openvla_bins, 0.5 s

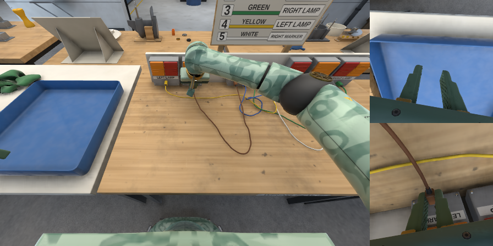R 39 -176 606, 0 12 99, -100 1 0, 13. L -472 73 319, 3 47 88, -98 -15 12, 30. Base. Head 0 53. Camera 427, 0 -60 -80

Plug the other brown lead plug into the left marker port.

127 119 138 127 131 132 0 128 128 128 128 128 128 69 128 128 128 128 128
